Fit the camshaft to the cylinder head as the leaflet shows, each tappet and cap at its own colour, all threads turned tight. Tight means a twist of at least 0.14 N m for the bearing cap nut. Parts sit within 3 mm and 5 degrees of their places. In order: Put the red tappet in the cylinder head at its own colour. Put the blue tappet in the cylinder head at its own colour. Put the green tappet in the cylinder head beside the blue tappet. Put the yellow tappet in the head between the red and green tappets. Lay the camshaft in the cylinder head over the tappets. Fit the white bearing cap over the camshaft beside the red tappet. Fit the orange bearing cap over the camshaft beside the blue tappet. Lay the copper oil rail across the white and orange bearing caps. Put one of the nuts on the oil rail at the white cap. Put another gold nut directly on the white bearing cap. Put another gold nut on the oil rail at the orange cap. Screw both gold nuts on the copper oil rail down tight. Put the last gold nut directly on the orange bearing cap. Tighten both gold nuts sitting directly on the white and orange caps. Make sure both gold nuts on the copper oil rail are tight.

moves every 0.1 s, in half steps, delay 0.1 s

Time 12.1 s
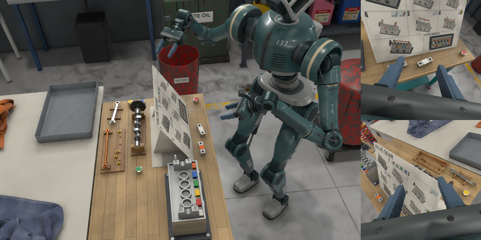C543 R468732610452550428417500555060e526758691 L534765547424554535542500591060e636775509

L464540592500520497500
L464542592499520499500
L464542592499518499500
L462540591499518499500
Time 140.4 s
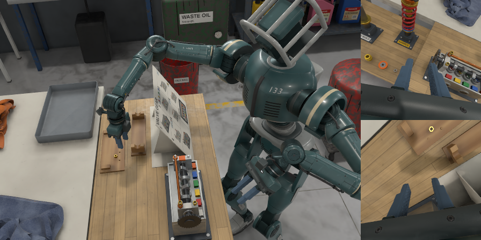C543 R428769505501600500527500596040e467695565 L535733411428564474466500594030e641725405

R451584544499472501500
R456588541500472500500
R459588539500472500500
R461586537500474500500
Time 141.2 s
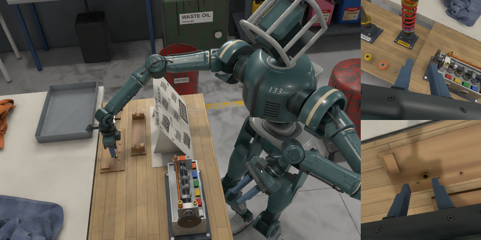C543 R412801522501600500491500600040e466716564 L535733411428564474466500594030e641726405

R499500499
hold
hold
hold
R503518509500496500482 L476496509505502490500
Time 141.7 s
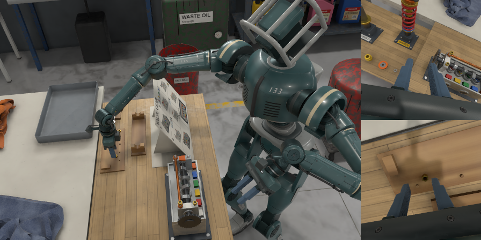C543 R412802522500600500491500600040e466717563 L535733411428564474466500594030e641726405

R502538517499494499500 L449490521508506482500
R500548514499496499500 L427488531508508476500
R498540504 L427490533508508476500
R501522499 L454494521505506485500
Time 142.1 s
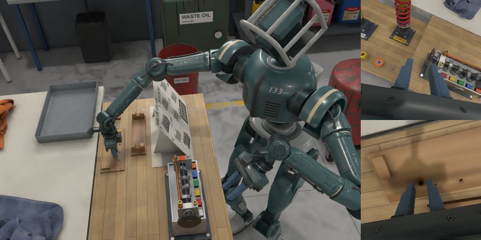C543 R412809524500600500488500599022e466722563 L524731416437575480470500595030e615727401

hold
hold
hold
hold
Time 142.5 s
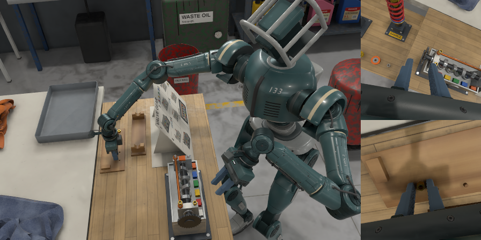C543 R412811524500600500488500599022e466722563 L520730418440578482471500596030e612727401

hold
R500500500500500500478 L469500513505504487500
L441502525508506476500
L453502523505506482500
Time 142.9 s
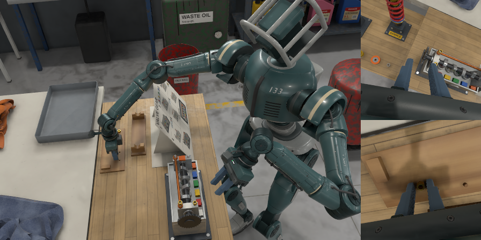C543 R412810524500600500488500599018e466722563 L518731418442580483472500596030e607726402

L483500508
hold
L501500499500500500500
hold
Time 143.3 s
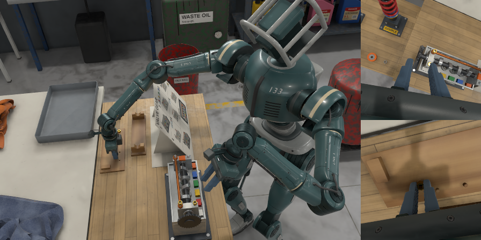C543 R412810524500600500488500599012e466722563 L512731421449585486475500597030e598724403

hold
R500488500 L467508515505504487500
R501468499500498500500 L436518528508508473500
R513438493500486500500 L427534533508510468500
R529414489500472500500 L443548527506510469500e426480532
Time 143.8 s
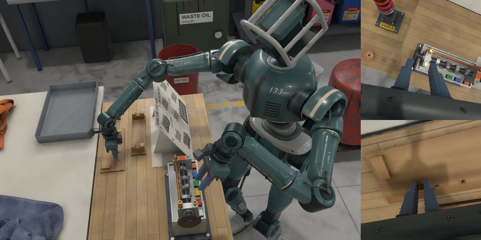C543 R412807524500600500488500599012e466720564 L505733424457590490477500597030e588722406

R537396484500464500500 L457562521506510469500e440478530
R539398483501464499500 L467572515505510470500
R537400481501464499500e506440524 L471586513505510468500
R537402481500464500500e507450521 L477588514505508470500
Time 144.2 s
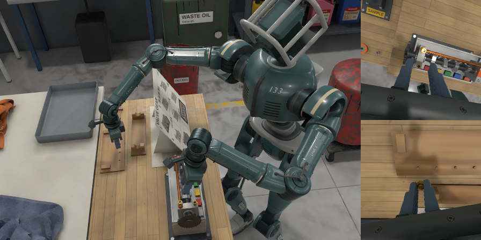C543 R419787521500600500464500593012e466707573 L495746429479598496485500599030e574719413

R543404479500464500500e508456520 L483576511505506476500
R550412477501464499500 L488556508502506482500
R562430472501462499500 L494530506
R572448465501462499500 L499510501
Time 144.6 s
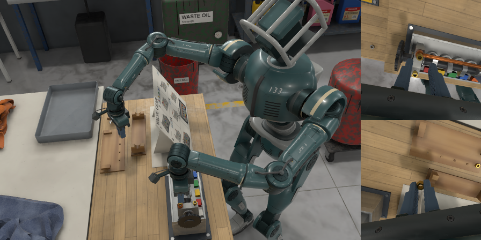C543 R428767516499600500441500581012e468697577 L491761431499600500490500600030e564722421

R583466460499464499500 L500500497500500500500
R590482456499464499500
R595494454500464500500 L500498500
R596500453501464499500e501484469
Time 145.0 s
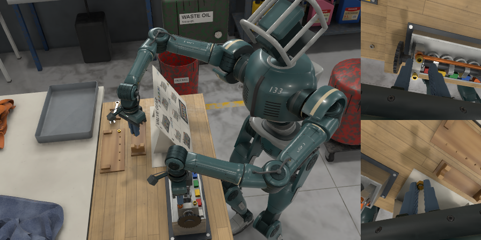C543 R446758507500600500421500561012e469693577 L491763431500600500491500600030e564722422

R595502454500462497500e501484463
R590504456499462499500e501488460 L500500500
R590510456500466500500
R589514457500470500500
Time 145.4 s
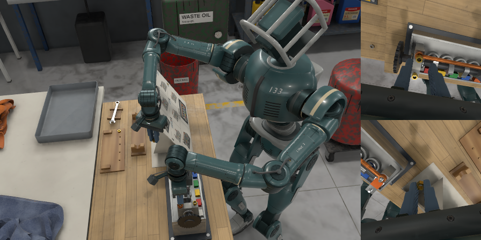C543 R468759496500600500406500533012e469689567 L491763431500600500491500600030e564722422

R579516461499474499500
R562514469499480499500
R534508484499488499500
hold
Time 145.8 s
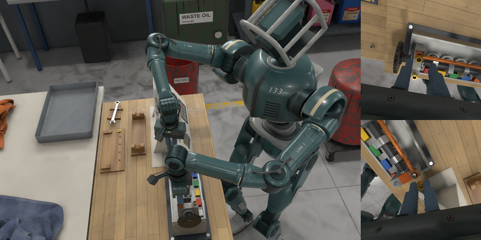C543 R482762488500600500402500517012e469689560 L491763431500600500491500600030e564722422

hold
hold
R500500500
hold
R500504500 L500502500500500500493
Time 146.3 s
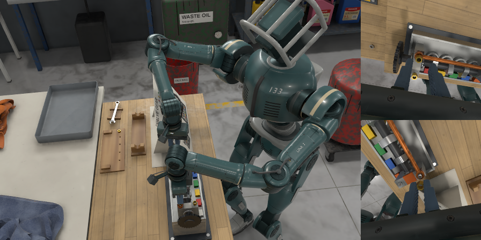C543 R484762488500600499401500516012e469690559 L491763431500600500491500600030e564722422

R500516497501500501500 L500512497
R502530493 L500522494
R500534494 L499528493
R500530497 L499526493
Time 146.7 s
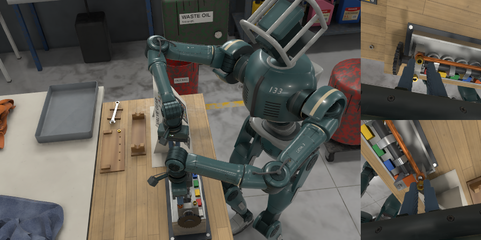C543 R484765487500600500401500516012e469691557 L491765431500600500491500600023e564723422

R500516500500500500500 L500516497
hold
hold
L499500499
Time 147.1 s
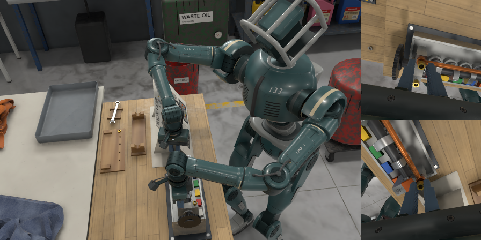C543 R484769487500600500401500516012e468693556 L491769430500600500491500600023e564725422

R500506500500502500500 L499500499500496500500
R500506500500512500500 L499500499500480500500
R500504500500524500500e503492494 L500500500500464500500
R500502500500530500500 L500502500501456499500
R500502500500538500500 L500504500501450499500
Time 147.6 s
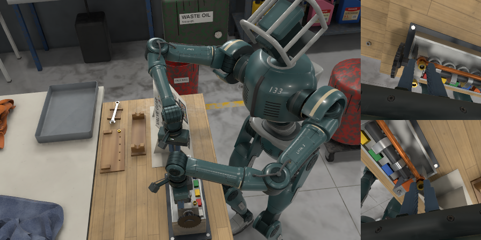C543 R484769487500600500404500527012e469691556 L491769430500600500473500596023e564725422

R500502500500562500500 L499504501501434499500
R500502500500588500500 L500504500499416499500
R500502500501602501500 L500504500500408497500
R500502500501606501500e506484492 L500504500500414497500
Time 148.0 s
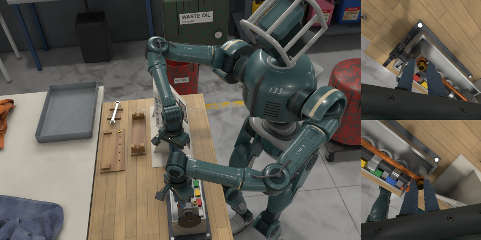C543 R484769487500600500423500564012e469691556 L491769430500600500434500575023e564726422

R500500500500606503500 L500502500500444500500
R499500499500604503500 L500502500500480500478
R497500500501604501500
R497500500501604501500e506484494 L500500500500506500500
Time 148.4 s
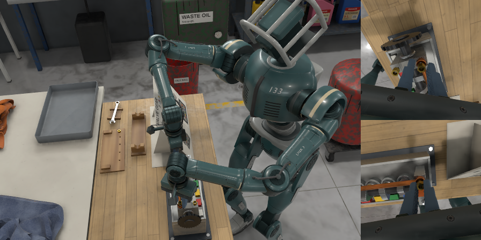C543 R484769486500600500490500600012e470688555 L491770430500600500409500541021e564728422

R499500501500606503500 L501500499500528500500
R499500501501602501500 L501500499500556500500
R499500501501598501500 L501500499499584501500
R499500501501586501500e509482492 L501500499499594501500
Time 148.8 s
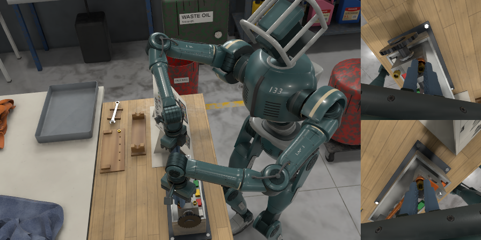C543 R484769486500600500562500578012e471685554 L490770430500600500419500559012e564727422

R499500501501552501500 L501500499499564501500
hold
hold
hold
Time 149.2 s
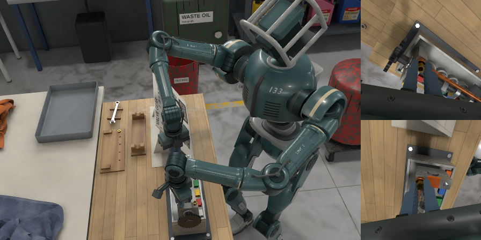C543 R484769486500600500588500547012e472683553 L490770430500600500453500588012e564726422

R498500504501498501510 L503500497501546501500
R498500504501490501509 L503500497500592503500
R498500504500460500500 L503500497500610503500
R500500500501430499500 L503500497500610503500
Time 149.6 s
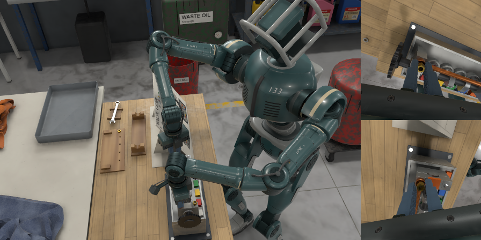C543 R484769487500600500587500549021e472683553 L490770430500600500484500599012e564725422

R501500499501408499500 L503500497500610503500
R501498499500394500500 L502500496500612503500e503498497
R501498499500390500500 L502500496499612501500
R499500499500390500500 L502500496499610501500
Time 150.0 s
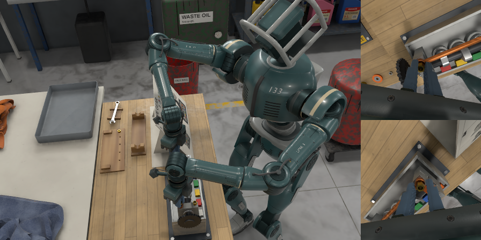C543 R484769487500600500540500592021e471686554 L490770431500600500561500579012e565723421

R499502499500388497500e496512504 L500498494500612503500
R500500500500390497500 L500498494500610503500
R501500499500388500500 L500498494500612503500
R501500499500390500500 L500498494498610504500
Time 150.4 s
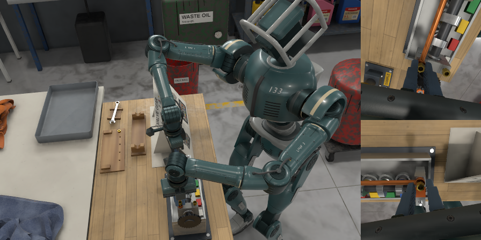C543 R484769487500600500451500587021e469690555 L491770431500600501600500500012e565721421

R501500499501388499500e497508503 L499498493498612504500
R500500500501390499500 L497498494498610504500
R499500499500388500500 L497498494498612504500
R499502499499388499500 L497498494498612504500
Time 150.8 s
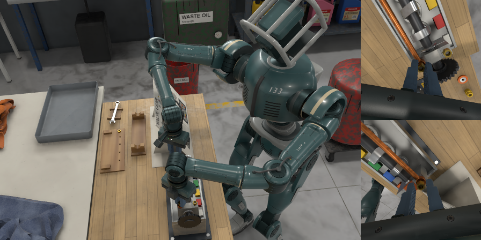C543 R484768487500600501405500532021e469692555 L491770431501600500575500434012e565720420

R500502500500388497500e497508503 L497498494498604504500
R500500500501388499500 L496498496500592506510
R500500500500388500500 L496498496501554504509
R500500500500390500500 L497498497500510503500
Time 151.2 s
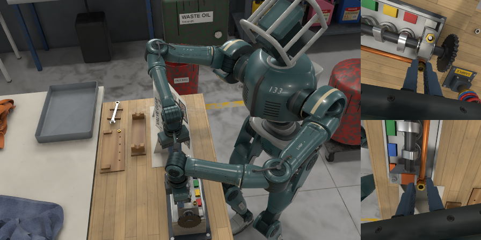C543 R484769486500600501413500452021e468694556 L491770430501600500510500400015e565719420

R500500500501390499500e499506501 L500500500500466500500
R500500500501388499500 L500500500499432499500
R501500499500386497500 L501500499500406497500
R500500500500388497500e499506501 L500500500501394499500
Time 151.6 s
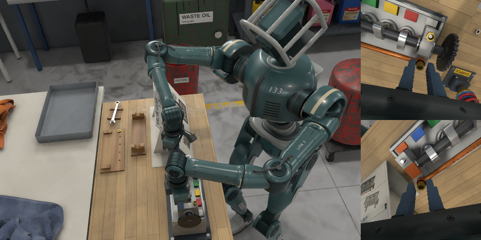C543 R484769486500600501487501401021e467697557 L491770430500600500536500407021e565719420

R499500501500390500500 L500500500501390499500
R500500500500392500500 L500500500501388499500e499510501
R500500500501398499500 L500500500500388497500
R499500499501416499479 L500500500500390497500
